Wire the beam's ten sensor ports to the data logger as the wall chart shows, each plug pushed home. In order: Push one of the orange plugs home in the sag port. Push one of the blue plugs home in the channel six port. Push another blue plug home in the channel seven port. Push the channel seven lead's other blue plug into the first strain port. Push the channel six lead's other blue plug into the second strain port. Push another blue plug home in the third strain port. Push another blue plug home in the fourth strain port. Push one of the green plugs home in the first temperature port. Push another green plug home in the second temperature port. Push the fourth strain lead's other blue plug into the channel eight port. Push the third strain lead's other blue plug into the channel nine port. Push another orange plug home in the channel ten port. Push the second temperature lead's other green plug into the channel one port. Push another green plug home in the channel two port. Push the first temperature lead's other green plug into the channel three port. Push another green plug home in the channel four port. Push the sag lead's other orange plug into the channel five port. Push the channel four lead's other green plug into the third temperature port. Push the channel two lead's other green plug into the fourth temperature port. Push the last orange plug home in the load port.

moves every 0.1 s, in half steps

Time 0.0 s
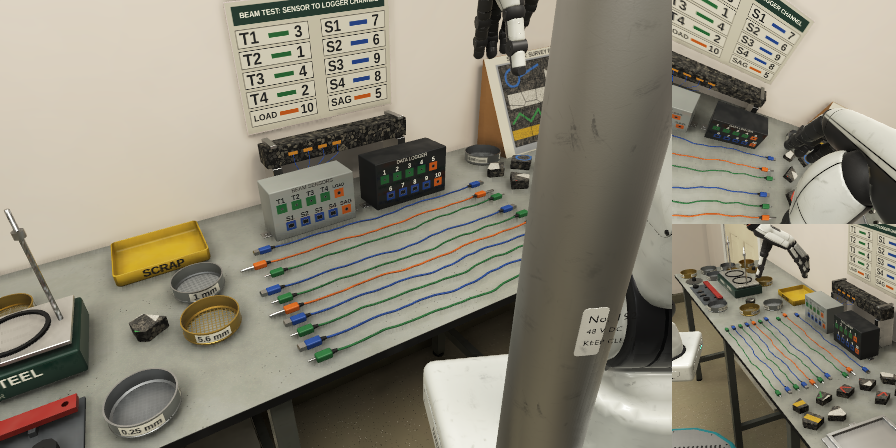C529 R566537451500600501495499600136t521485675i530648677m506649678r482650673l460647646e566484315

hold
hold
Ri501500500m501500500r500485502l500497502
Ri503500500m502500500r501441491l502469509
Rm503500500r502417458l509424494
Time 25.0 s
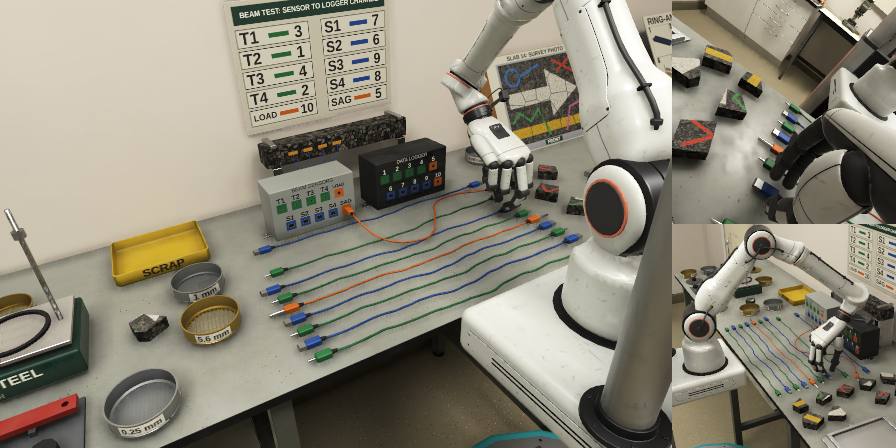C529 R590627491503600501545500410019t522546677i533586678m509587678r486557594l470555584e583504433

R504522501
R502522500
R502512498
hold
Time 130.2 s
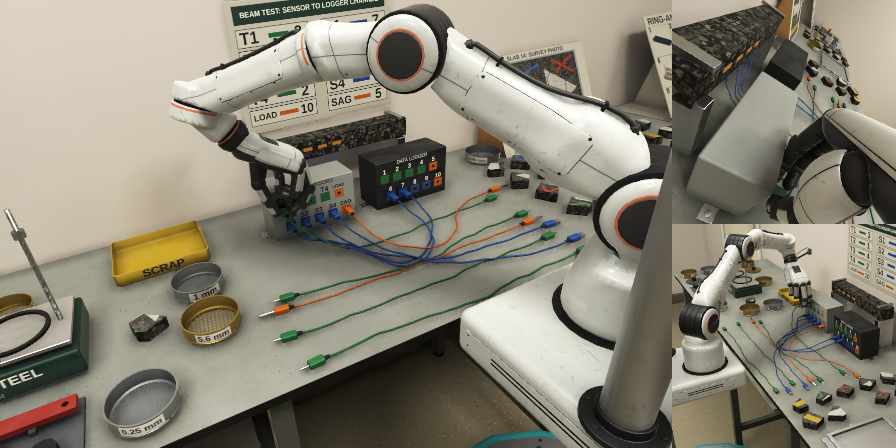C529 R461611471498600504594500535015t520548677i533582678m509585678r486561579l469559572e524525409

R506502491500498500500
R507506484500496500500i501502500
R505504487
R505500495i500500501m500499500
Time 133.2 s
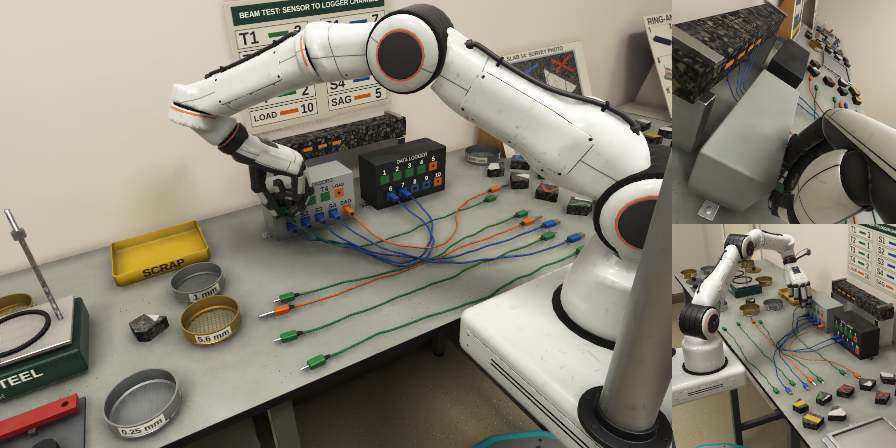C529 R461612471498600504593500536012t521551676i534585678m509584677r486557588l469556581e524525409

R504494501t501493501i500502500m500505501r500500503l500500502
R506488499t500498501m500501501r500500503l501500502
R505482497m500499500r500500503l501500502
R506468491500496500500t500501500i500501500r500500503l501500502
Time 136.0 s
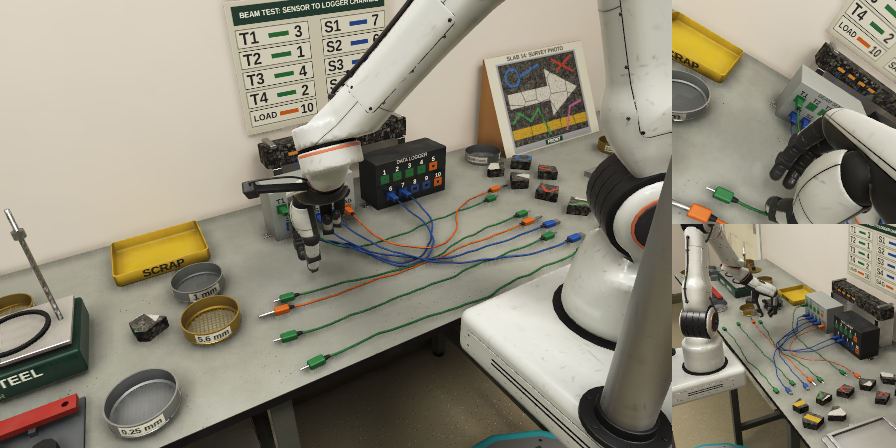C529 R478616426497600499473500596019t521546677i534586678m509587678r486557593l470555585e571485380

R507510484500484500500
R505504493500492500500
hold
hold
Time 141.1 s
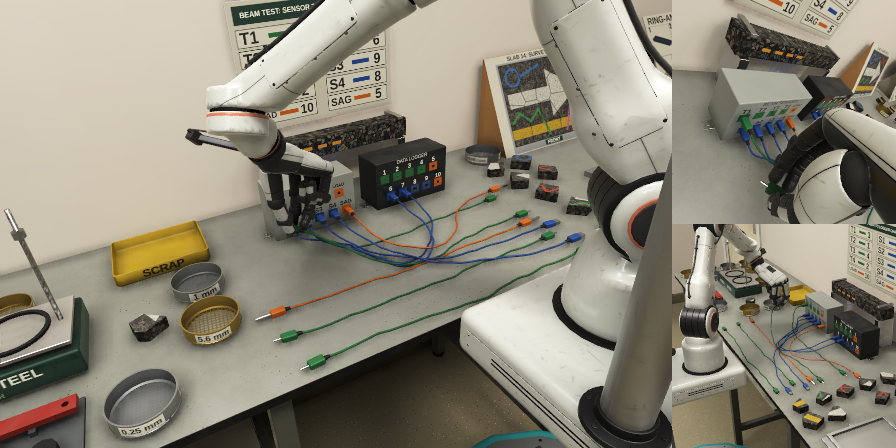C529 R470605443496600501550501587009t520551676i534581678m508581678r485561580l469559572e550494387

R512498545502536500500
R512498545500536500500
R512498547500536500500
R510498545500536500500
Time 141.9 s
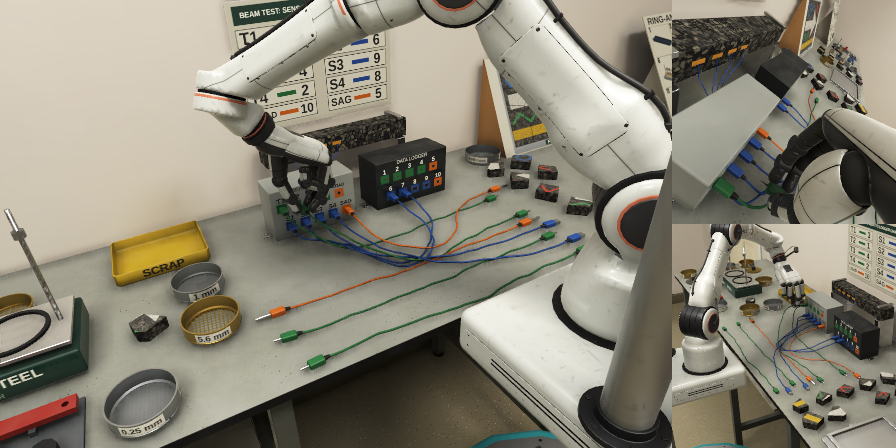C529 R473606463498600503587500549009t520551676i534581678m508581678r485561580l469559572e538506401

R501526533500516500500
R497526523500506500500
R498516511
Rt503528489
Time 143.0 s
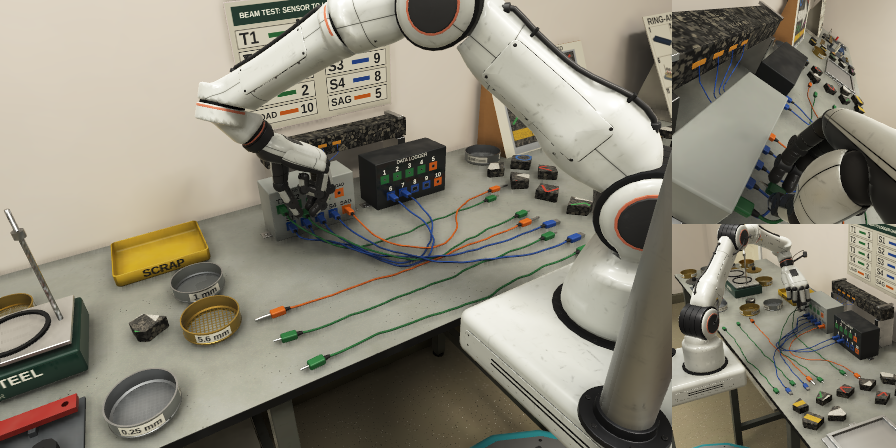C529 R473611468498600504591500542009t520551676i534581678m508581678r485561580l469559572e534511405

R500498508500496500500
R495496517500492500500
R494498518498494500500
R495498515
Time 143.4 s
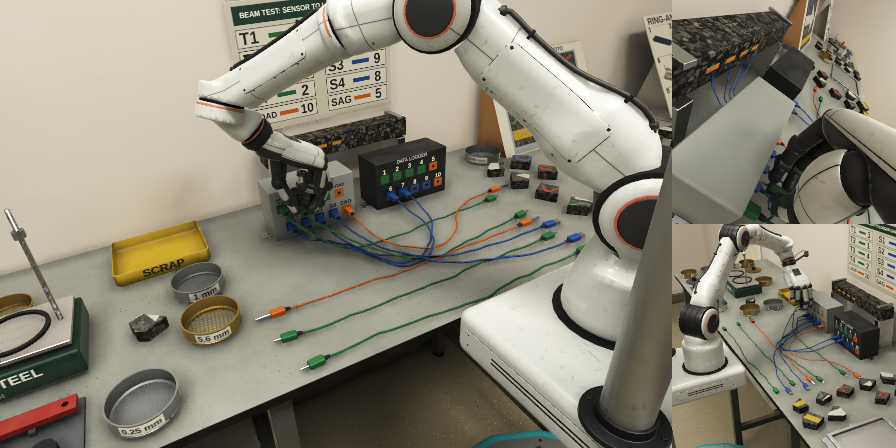C529 R471611471498600503589500546009t520551676i534581678m508581678r485561580l469559572e533512406

R496498511
R498496509
R499496506
R499498506
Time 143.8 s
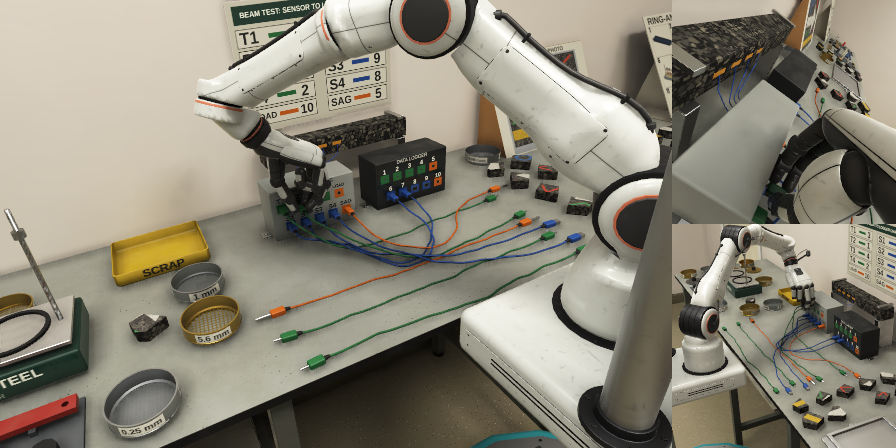C529 R470611473498600503589500546009t520551676i534581678m508581678r485561580l469559572e532514407

R499500506
R499498506
hold
hold
hold
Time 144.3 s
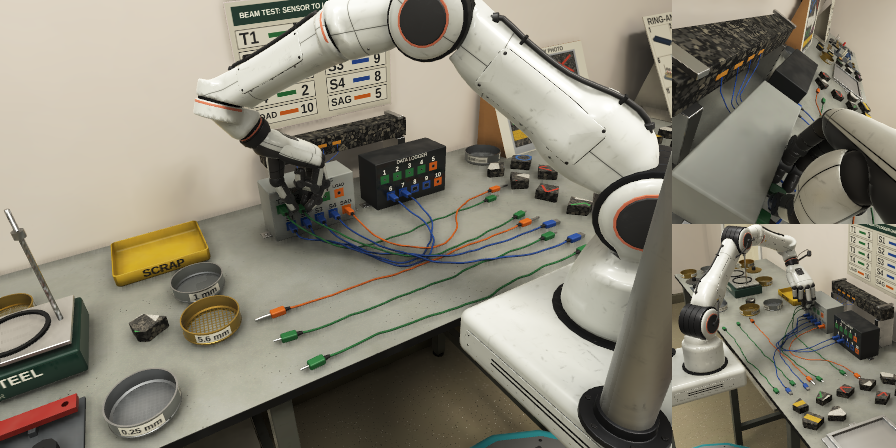C529 R470611474499600503589500545009t520551676i534581678m508581678r485561580l469559572e532515408

R500498502
R498498502502504500500
R499498504502510500500
R497498507500510502500
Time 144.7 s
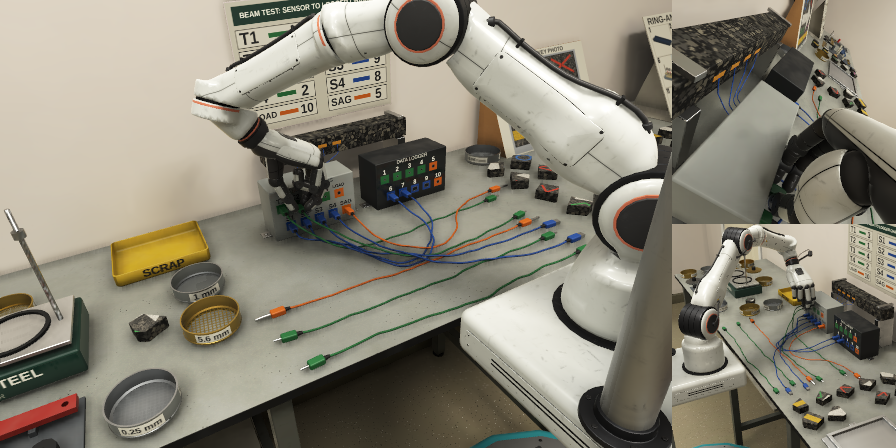C529 R469611475499600503591500541009t519551676i534581678m508581678r485561580l469559572e531516408

R498498509500506502500
hold
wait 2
Rt504526490i498487495
Rt502513496i499494498m500493497
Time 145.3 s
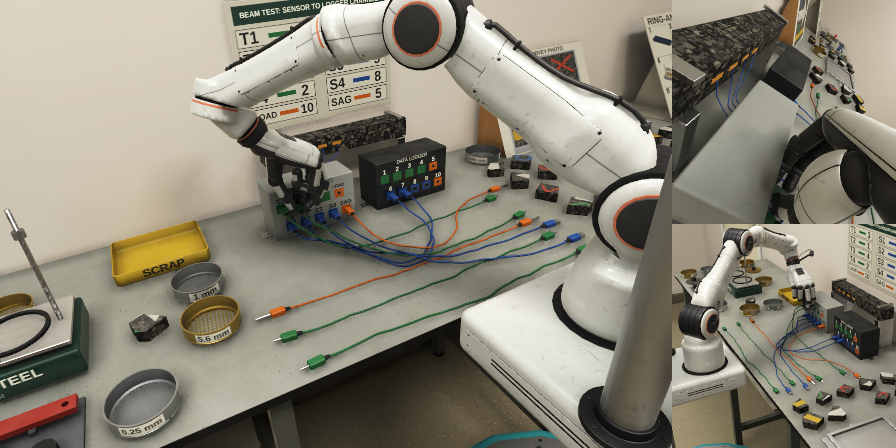C529 R469611475498600504592500539009t519551676i533581677m508581678r485561580l469559572e530518409

Rt499500500i500501500m500500501
Rt500499500m500501500
Rt500499500i500502500m500502500
Rt500498500m500501499
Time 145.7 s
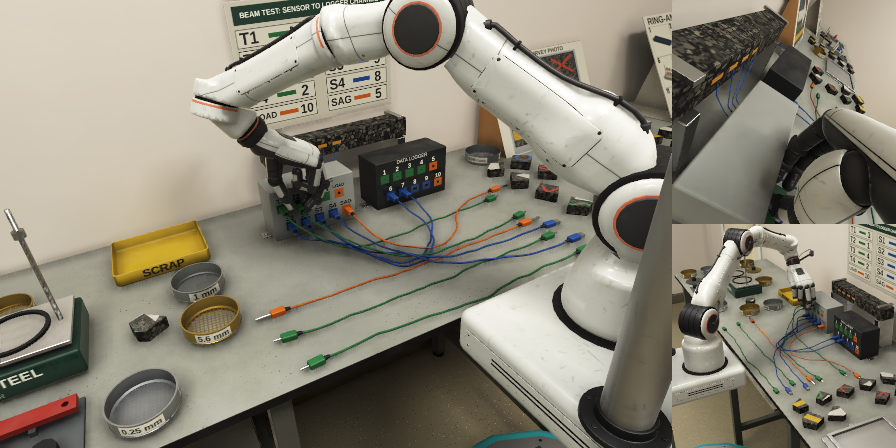C529 R469611475498600504592500539012t519550676i533582678m509584678r485561580l469559572e530518409

hold
R503500497500502500500t501498500i501502500
R507506486500506500500
R508508482t501498500
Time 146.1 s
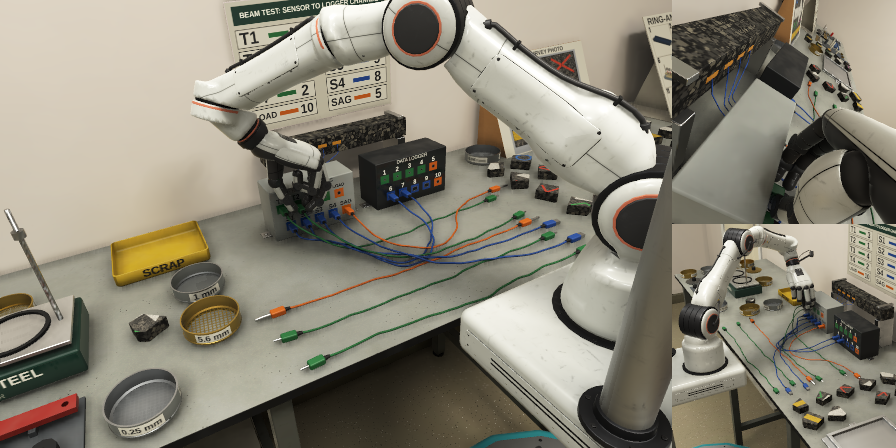C529 R470612474499600504593500536013t521550676i534584678m509585678r485561580l469559572e530518409

R506502489500502502500i500499500r501500500l499500500
Rt499496501
hold
Rt500495501i500501500r500499503l501499503
Rt500501501m500495500r500496514l503496512
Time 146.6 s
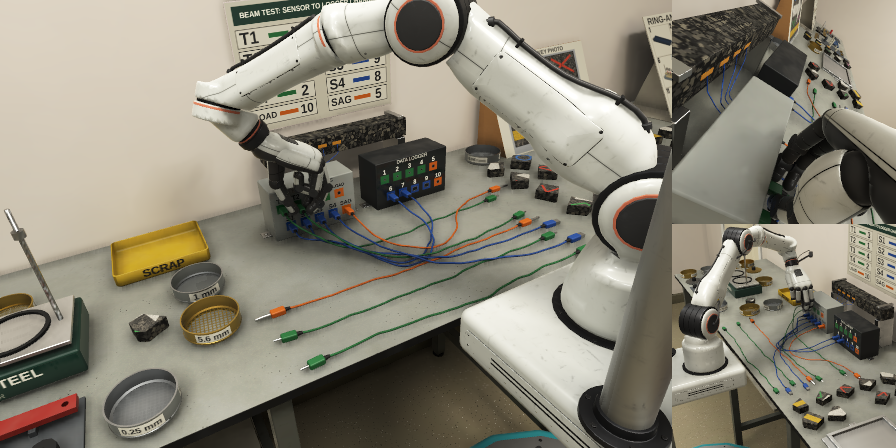C529 R470612473498600504593500536013t521550676i534584678m509584678r486561580l468559573e531516408

hold
Rt500502501m500495500
R502500498t501504498i500497499m500498498
Rt502516495i499491498m500491496r499501497l500501497
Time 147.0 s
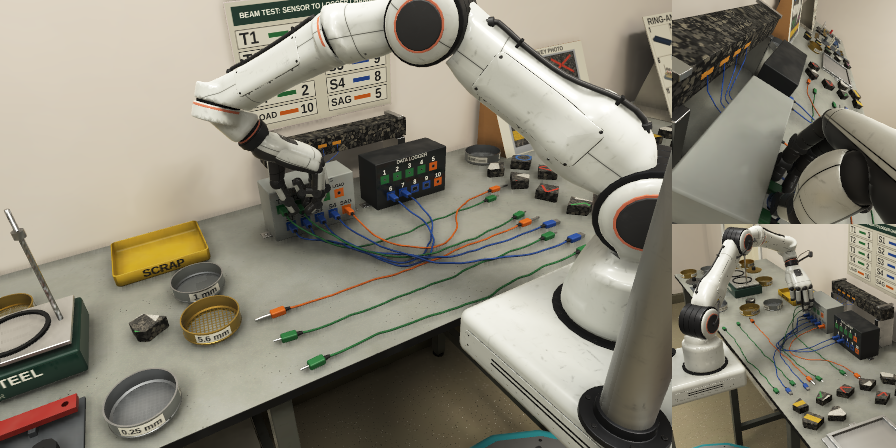C529 R470612473498600504593500536010t522552676i534585678m509581678r486557593l470555584e530517408

Rt503526490i498486496m499486493r500500496l501500496
R500496500t503527489i497485495m499485493r500500496l501501496
R495492503r500500496l501501496
R491492506t503526490r500500496
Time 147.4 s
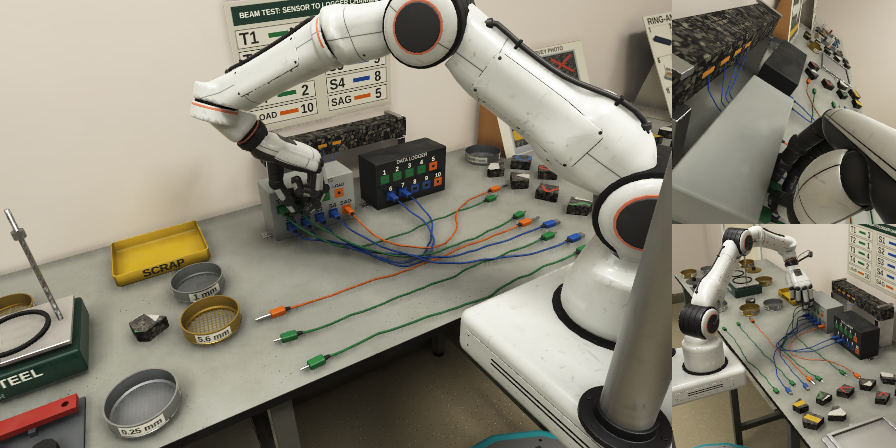C529 R469612473498600504593500536006t522554675i534584678m509579677r486557588l470556579e530517408

R490492512r500501496l500501497
R492494518r500501496l500501497
R490494522
R490494522r499501496l500501497
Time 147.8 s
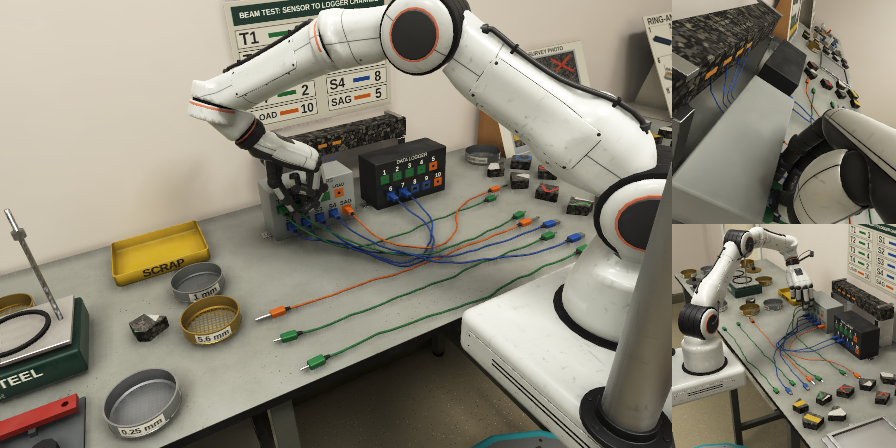C529 R469612473499600503594500535006t521555675i533584678m508580677r486558583l470558575e529520410

hold
hold
Rr500502498l500501499
R490494521
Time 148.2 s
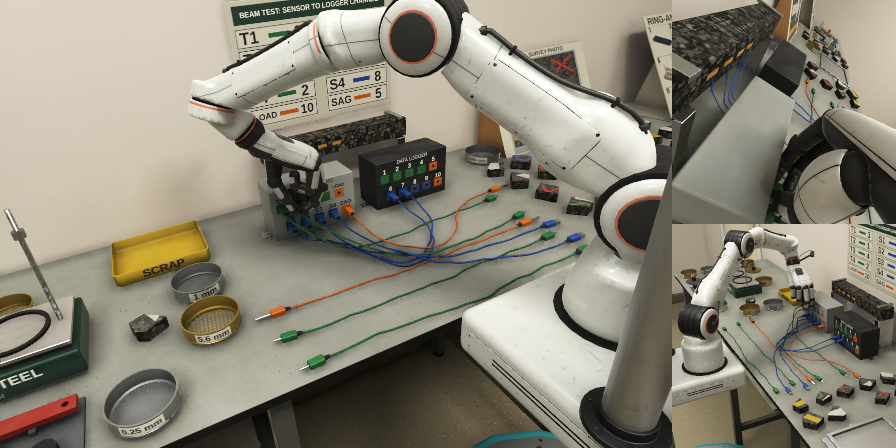C529 R469612474499600503594500535006t521555675i533584678m508580677r486560580l469559573e528520410

R489494523
hold
hold
R496496509r499501500
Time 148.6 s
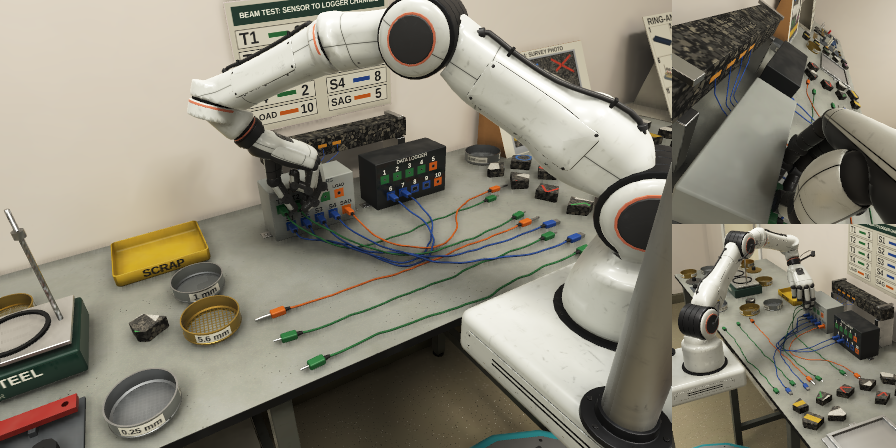C529 R468612475499600503594500535006t521555675i533584678m508580677r486560579l469560572e528521410

R501498504t503517494i499488496m500491496r500499502l501499502
R503498503t501503499i500496499m500500499r500497509l501498504
Rt500493501i500502499m500506500r500498507l501497510
R501496504t500491502i500502500m501507501r500499505
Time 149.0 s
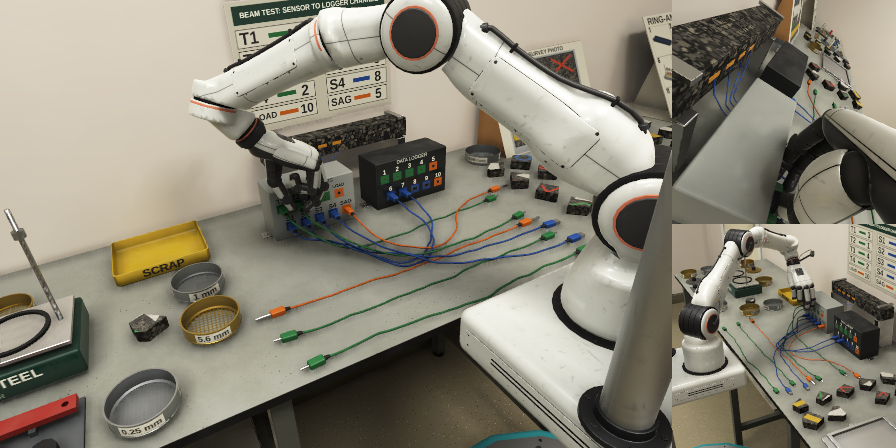C529 R469612475498600504593500536011t521553675i534586678m508584677r486558587l470556580e529519410

R502494502t501491502m501506501r500500503l500499506
R502490500t501491502i500501500m501504501r500500503
R504482499t501491501m500501500r500500503
R511464494500502500500t500491501m500499500r500500503l501500501
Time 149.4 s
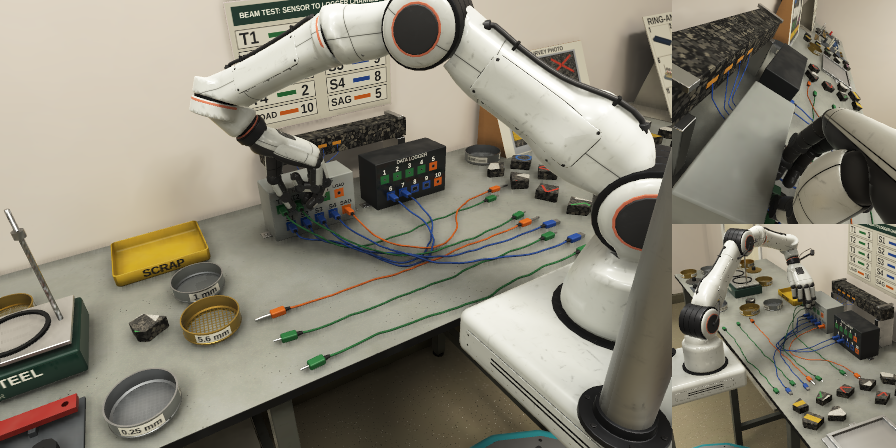C529 R469610475498600504593500536021t522546677i534587678m509588678r486558591l469556584e530518409

R523450485500506500500t500492501r500500503
R557466480500516500500t499500500i500499500r500499502
R590488479500526500500t500504500
R608500477500532500500
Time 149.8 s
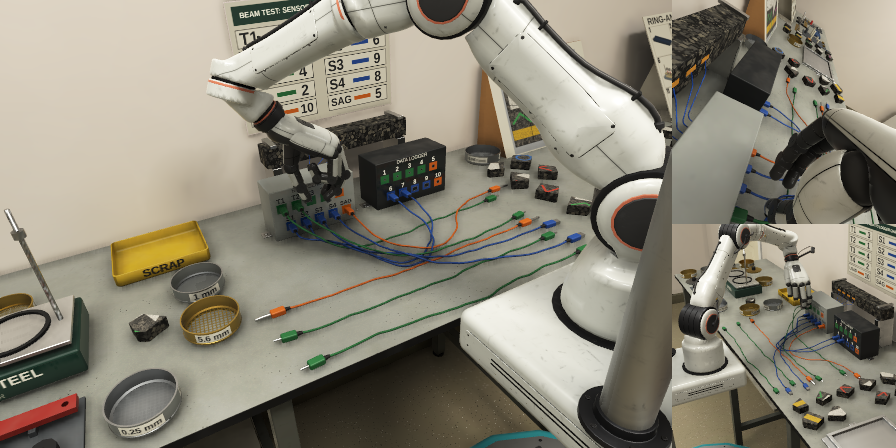C529 R483604471498600505598501522021t521544677i534586678m509587678r486557594l470556585e538509407

R612502476498534498500t500503500
R610502477497534497500
R610500479497536497500
R612500476500536498500
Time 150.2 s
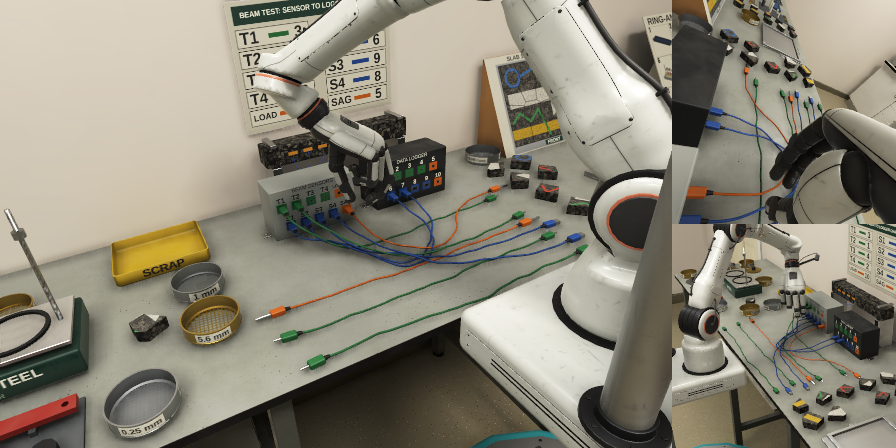C529 R507605466499600505600502496019t521546677i534586678m509587678r486557594l470556585e550499405

R612500476500534498500
R610498477497534497500
R610498477497536497500
R610500479497536497500
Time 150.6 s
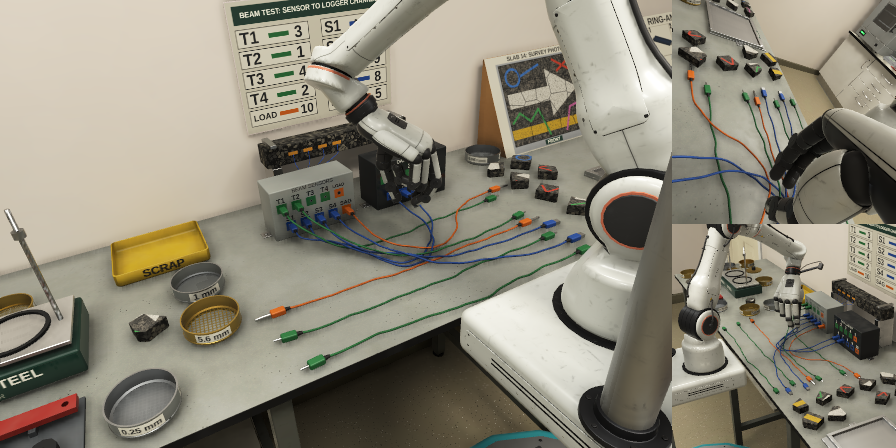C529 R530605462500600505596502471019t521546677i534586678m509587678r486557594l470556585e563492402

R608500479498534498500
R610500477498534498500
R610500477497534497500
R610500477497534497500
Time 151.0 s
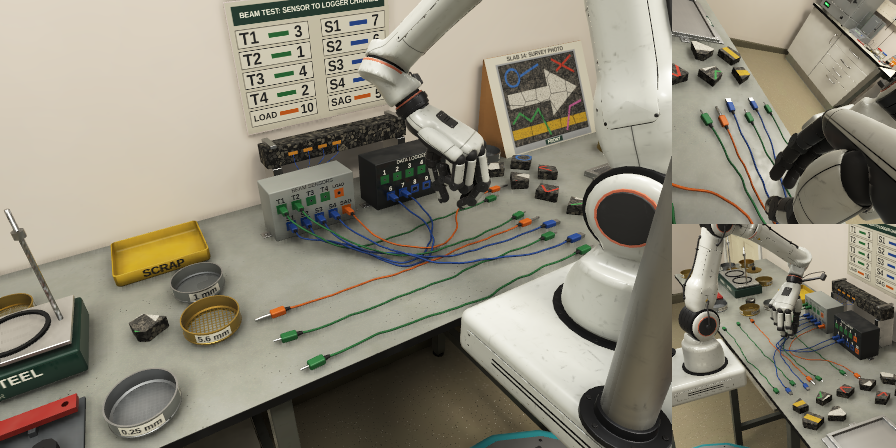C529 R554605457500600504585501448019t521546677i534586678m509587678r486557594l470556585e575487398

R608500479499534496500
R608502477500534498500
R610508479500536498500
R606518480497536497500
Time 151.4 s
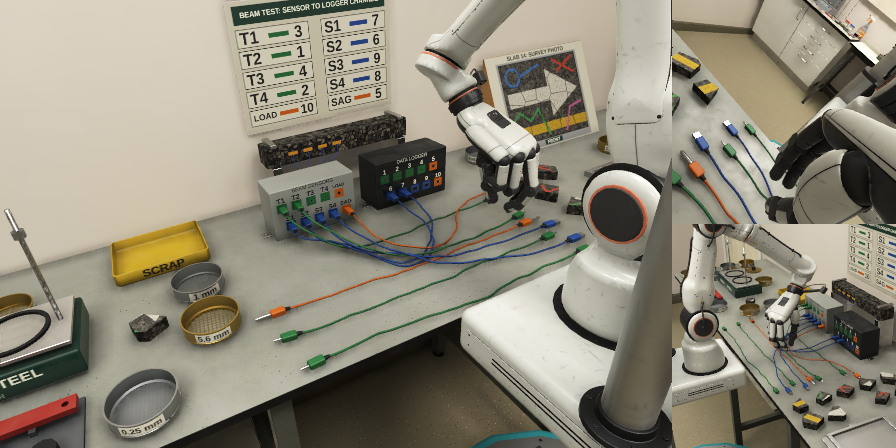C529 R577606453501600503569502427019t521546677i534586678m509587678r486557594l470556585e584484393

R604528480497534497500
R598538479499534496500
R586542482499532496500
R567538486499526496500
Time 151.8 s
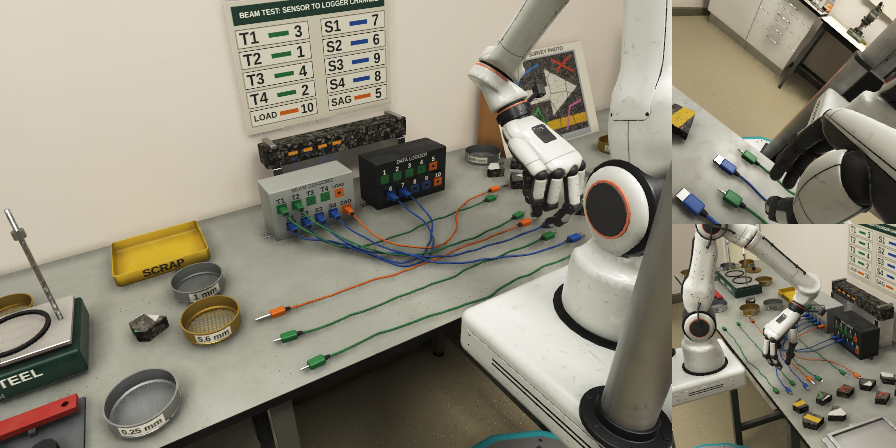C529 R597615449502600502549500413019t521546677i534586678m509587678r486557594l470556585e589485396

R543528491500516498500
R522516495500508498500
R508504498
hold
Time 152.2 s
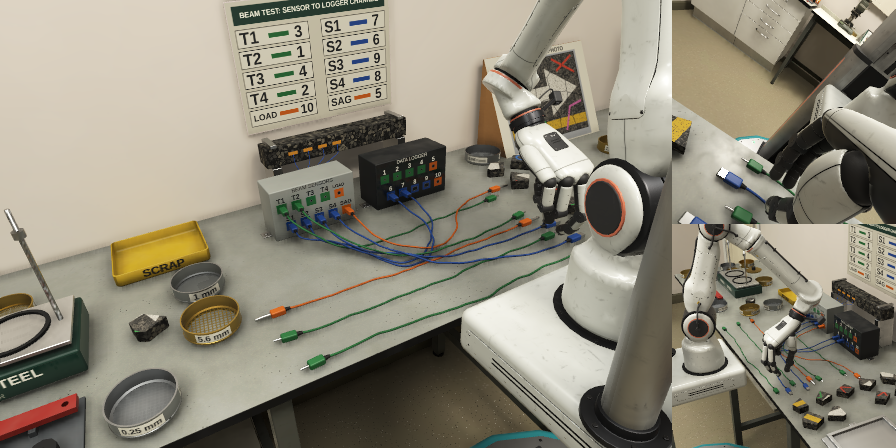C529 R601618449503600501544500410019t521546677i534586678m509587678r486557594l470556585e590485399

hold
R518510508
R536520515
R547528521
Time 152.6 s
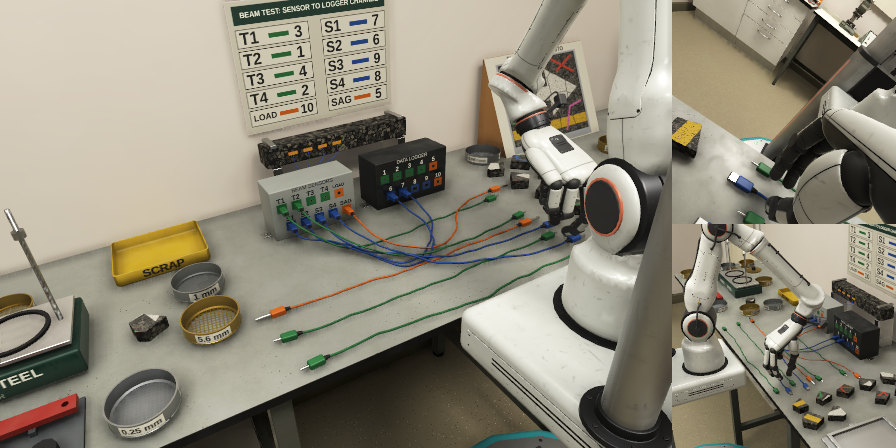C529 R606621451503600501544500410019t521546677i534586678m509587678r486557594l470556585e591486401

R550530522
R536528517
R520526508
R509528504
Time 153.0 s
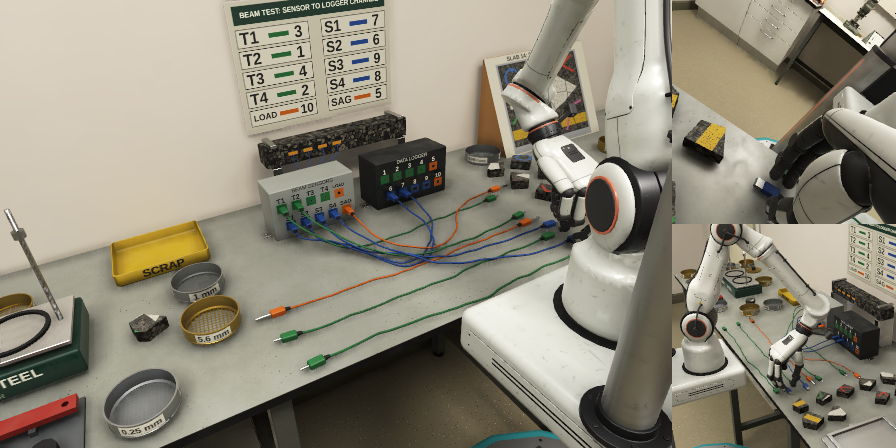C529 R613628454503600501544500410019t521546677i534586678m509587678r486557594l470556585e593489409

R504526501
R502514500502502500500
hold
R499506496500500500500
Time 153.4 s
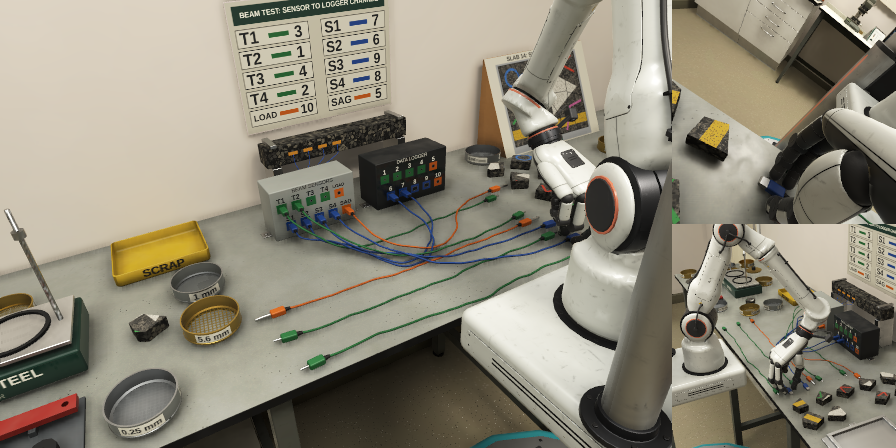C529 R613630455503600502543501410018t521547677i534586678m509586678r486557594l470556585e593489411

hold
Rm499501501
Rt500502500i500498500m500498500
Rt500505500i500495500m500495500
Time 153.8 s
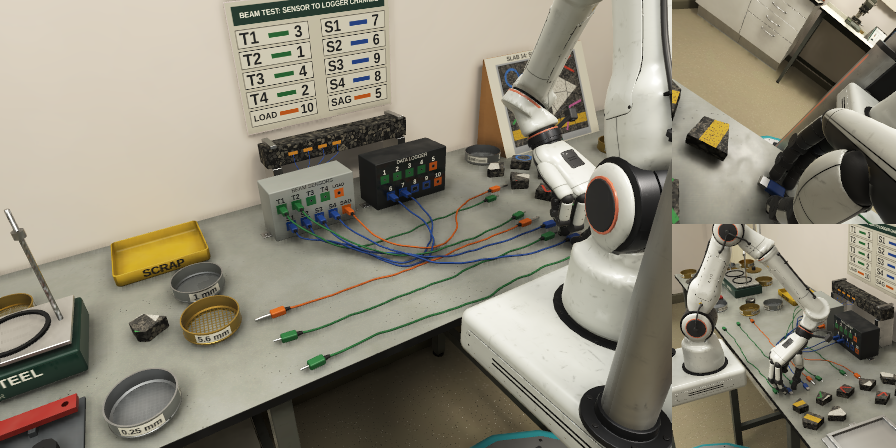C529 R613630455503600502544501410016t521547677i534585678m509585678r486557594l470556585e593489411

hold
Rt500506500i500495500m500495500
R501506496t501507498i499498499m500498499
Rt502518494i498493497m499493497r500501497l500500497
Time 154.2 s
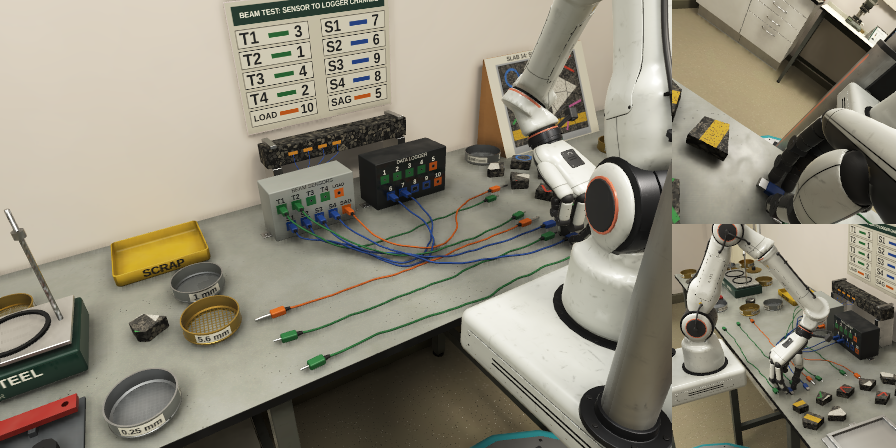C529 R613630455503600503544501410012t521549677i533582678m509581678r486557593l470556584e593489410

Rt503529489i498489495m499489494r500500496l501500496
Rt503531488i498487495m499487494r500500496
Ri498486495r500500496l501501496
R499500496r500500496
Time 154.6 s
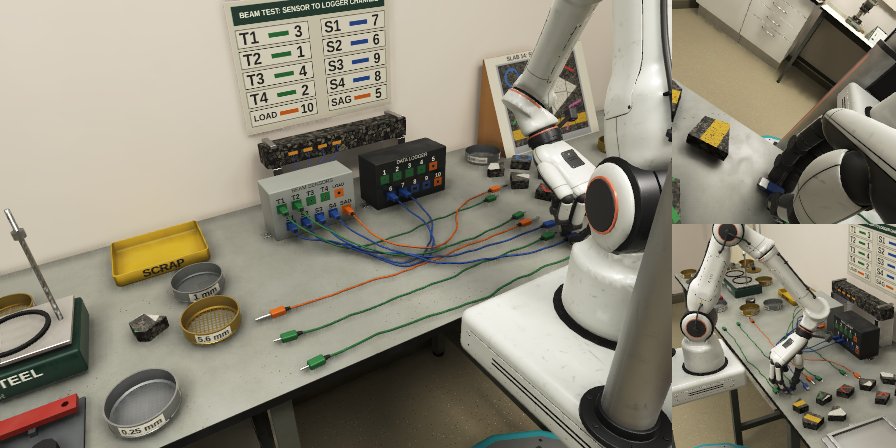C529 R613630455503600502544501410009t521551676i534581677m509581677r486557588l470557579e593489411

R499494496m499487494r500501496l501501497
R500480500r500501496l500501497
R497466505500496500500
R486450513500486500500m499486493r499501496l500501497
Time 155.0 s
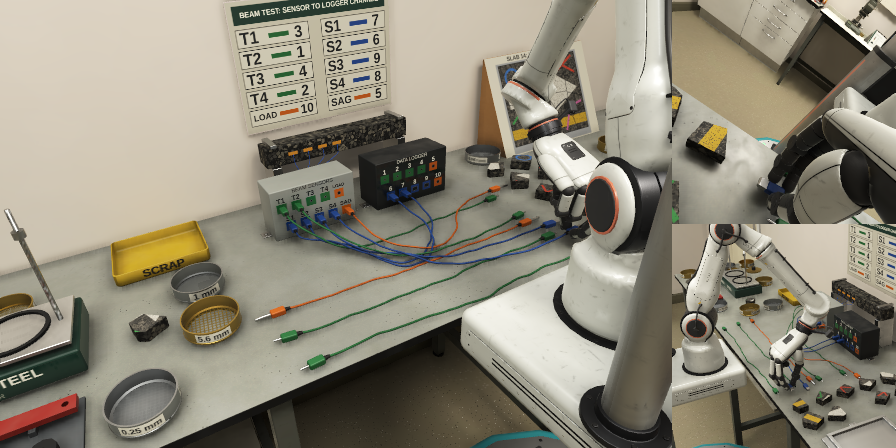C529 R613624455503600502546501411009t521551676i534581678m509581678r486558583l470558575e593488408

R472442520500474500500
R463440526500468500500r499501497l500501497
R459448529500466498500
R455456530500464498500r500502499
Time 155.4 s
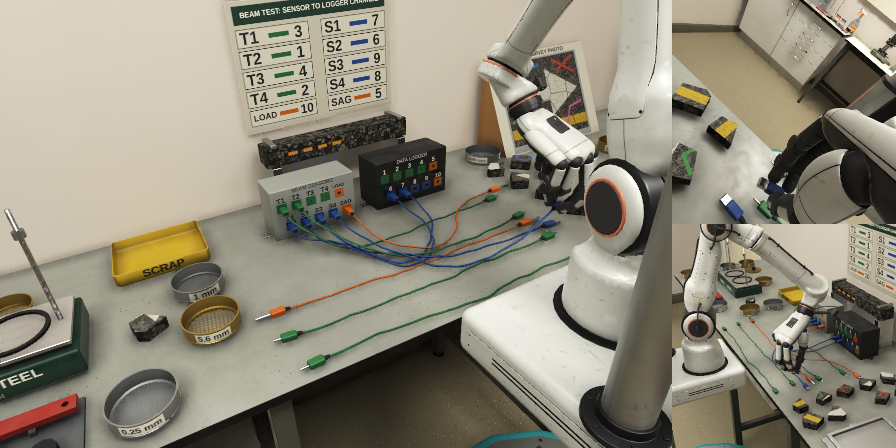C529 R605612461503600503566500425009t521551676i534581678m508581678r486559580l469559572e590486400

R453464530500464500500
R450470535500464500500
R448478536500464500500
R447486538500464502500r499501499
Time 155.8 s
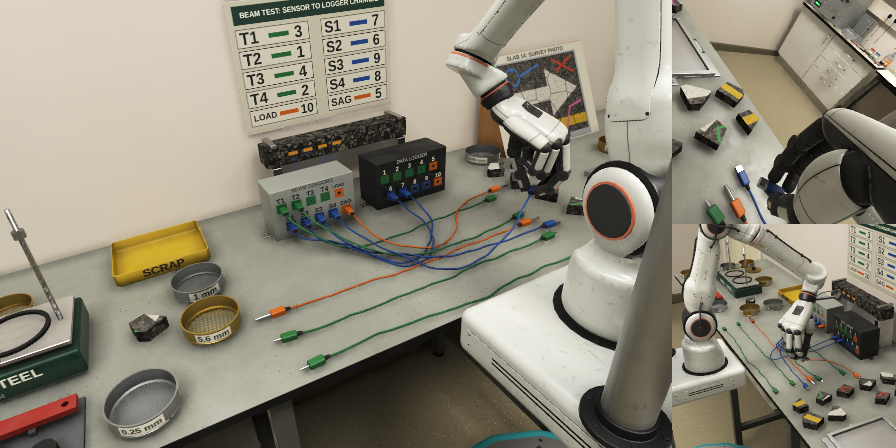C529 R593606469502600503584499446009t521551676i534581678m508581678r486560580l469559572e586485398

R445490538500464502500
R445494538500464502500
R443498539502464502500
R443500539502466502500
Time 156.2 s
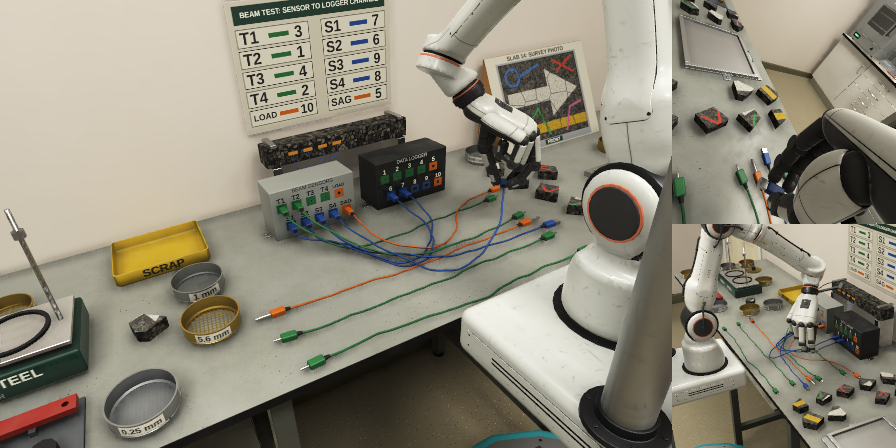C529 R580605477501600503596500470009t521551676i534581678m508581678r485561579l469559572e583486400

R441498541502464502500
R443500541500464502500
R445504540500464502500
R445508540502464502500
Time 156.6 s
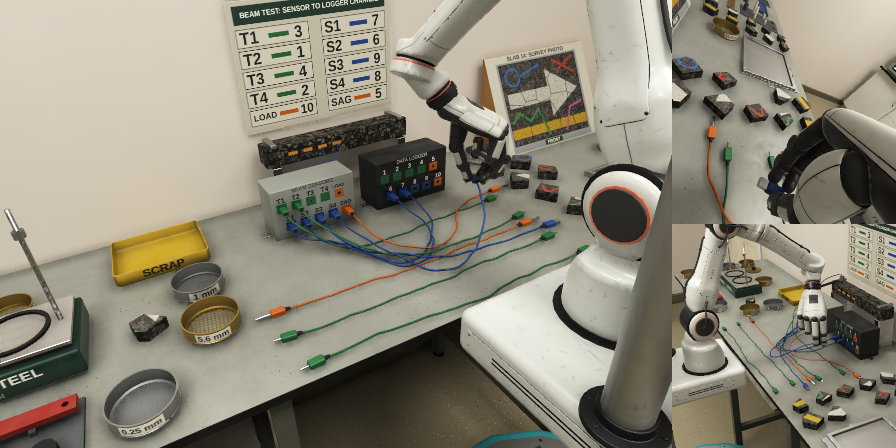C529 R567606486501600503600499497009t521551676i534581677m508581678r485561579l469559572e578488403

R446512536502466502500
R446518536502464502500
R448524536502464502500
R450530535503464503500
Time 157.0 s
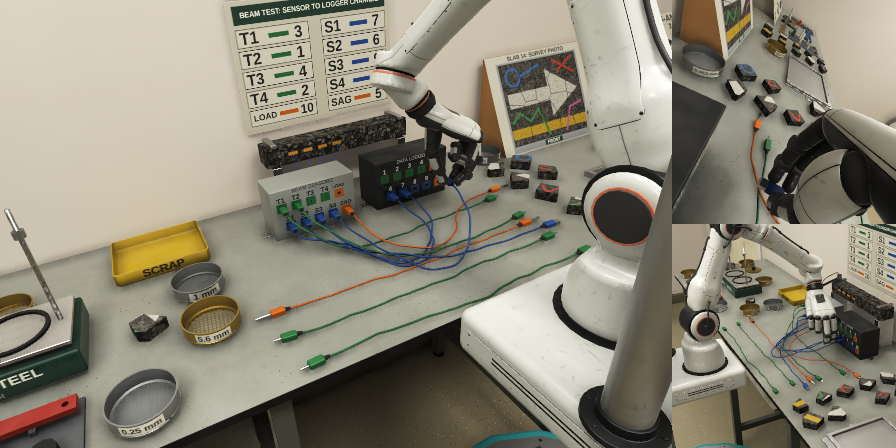C529 R555611494500600503597499524009t521551676i534581677m508581678r485561579l469559572e573490406

R456534534503468503500
R463538530500474502500
R473540528500480502500
R482538522502490502500
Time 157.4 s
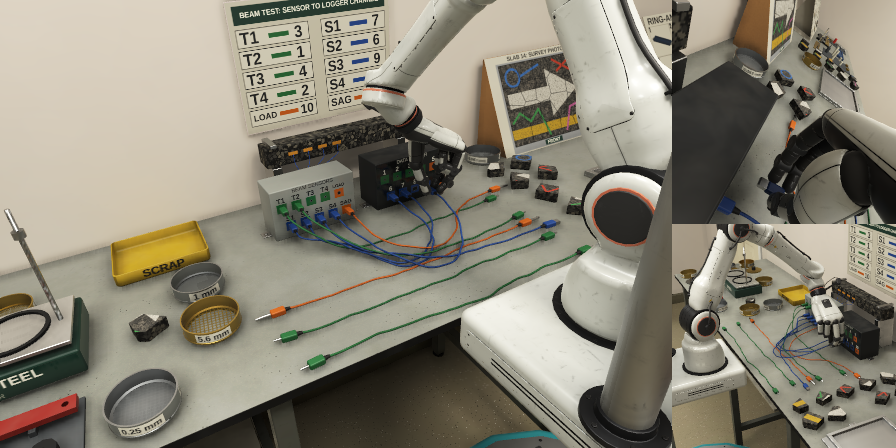C529 R547620501499600503591499541009t521551676i534581677m508581678r485561579l469559572e568493411

R489532517
R498518509
hold
hold
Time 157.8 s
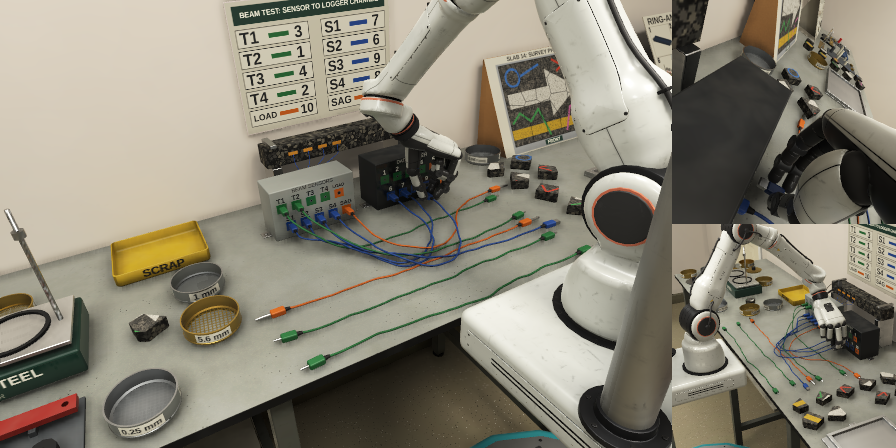C529 R546623502499600503591499541009t521551676i534581677m508581678r485561579l469559572e566496415

R502498498500498502500
hold
hold
R495498513
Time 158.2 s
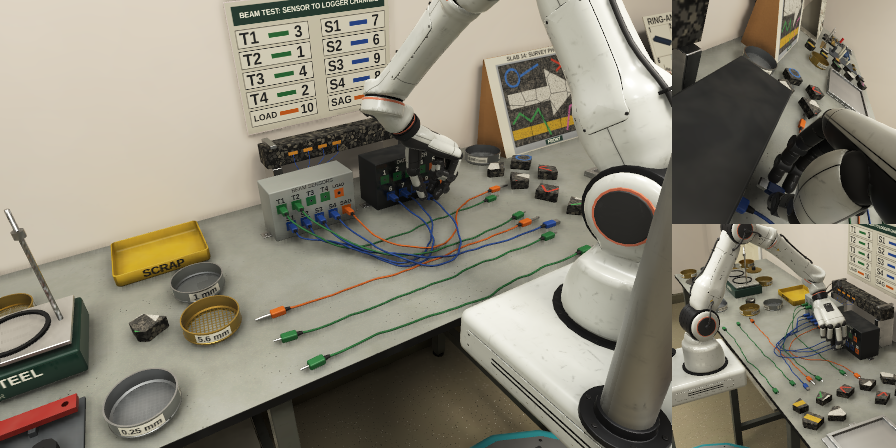C529 R546623503498600503591500542009t521551676i534581677m508581678r485561579l469559572e566495414

R489498527
R491498524
R493498516
R496498511
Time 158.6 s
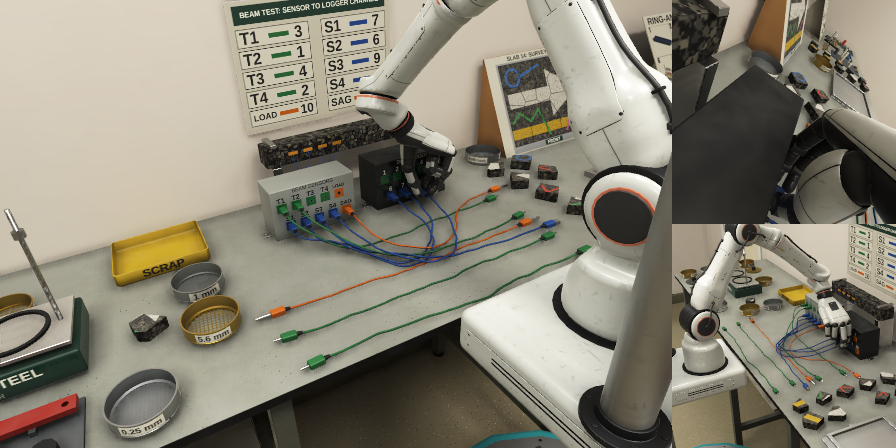C529 R543623507498600503591500542009t521551676i534581677m508581678r485561579l469559572e564498417

R498498509
R499498506
R497498505
R497498507
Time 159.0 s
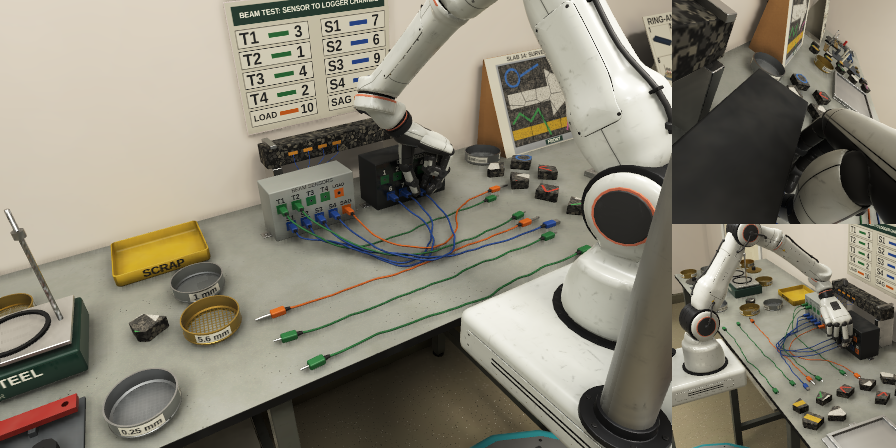C529 R542623509498600503591500542009t521551676i534581678m508581677r485561579l469559572e564499419

R499498506
hold
hold
R498498502502504502500
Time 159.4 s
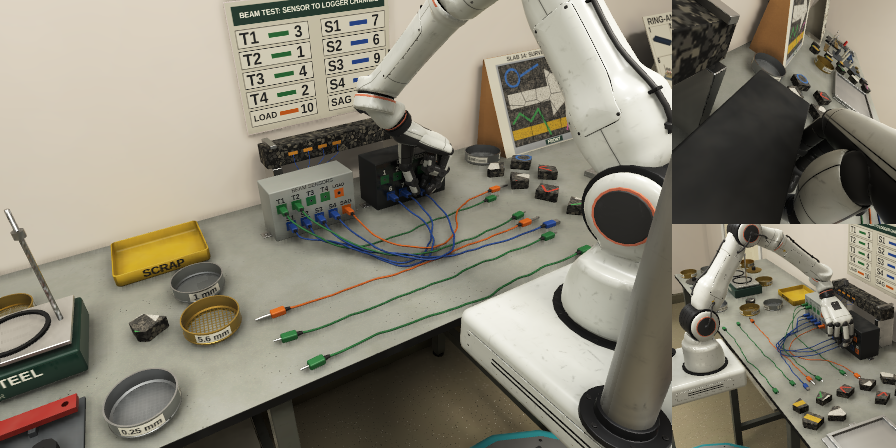C529 R542623510498600503591500542009t520551676i534581677m508581678r485561579l469559572e563499419

R497498505502510500500
R497498505502510500500
R495498507500506500500t506529489i497486495m500485493
R499498504500504502500
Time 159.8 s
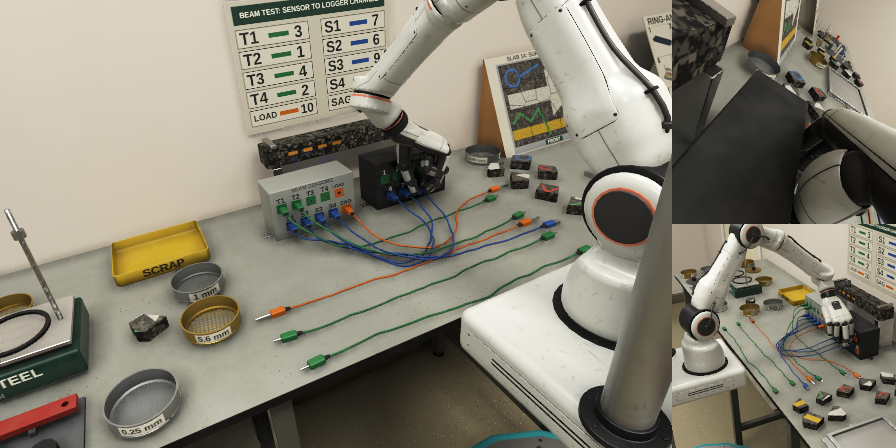C529 R542623510499600503593500536009t520551676i534580677m509582678r485561579l469559572e562501421

hold
hold
Rt504522492i497490496m499489495
Rt501508498i499497499m500496499
Rt500499500i500501500m500501500l500500501
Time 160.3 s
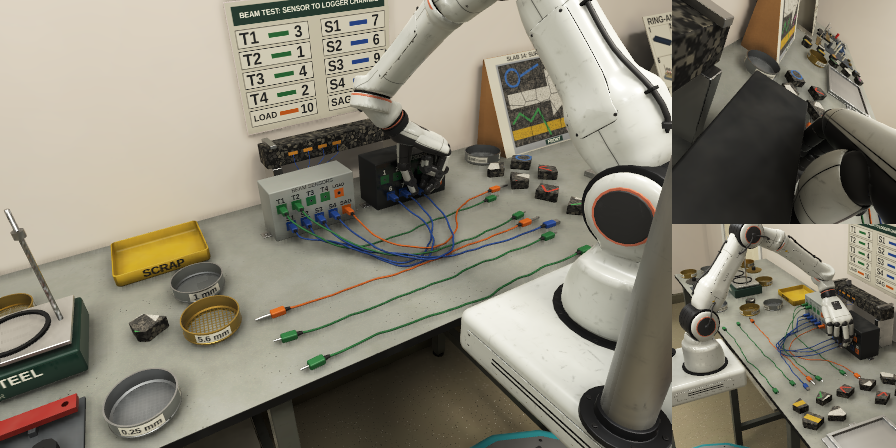C529 R542623510498600504593500535010t520550677i533581678m510582678r485561579l469559572e562501421

Rt500499500i501501500m500501500l500500501
Rt501499500i500502500m500501500l501500500
Rt501498500i500502500m500501500l501500500
Rm500501499
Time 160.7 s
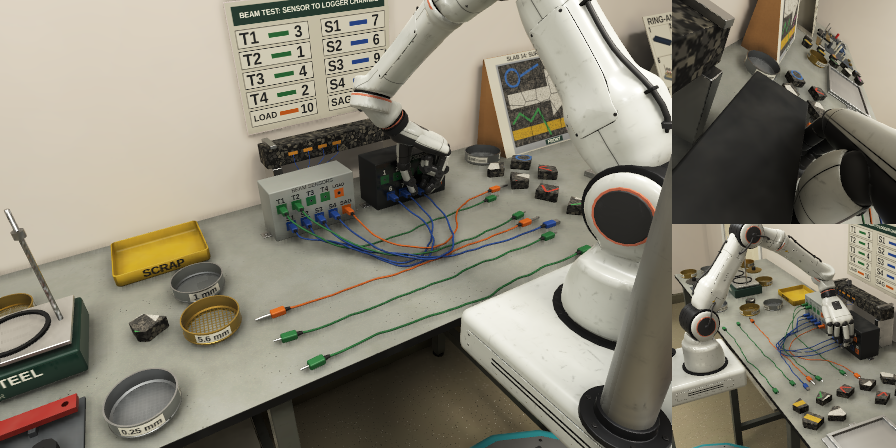C529 R542623511498600504594500535014t519549676i534583678m510585678r485561579l469559572e562501421

hold
Rt502498500i501501500
R503502493t502497500
R505506487r501500500l499500500
R505506487
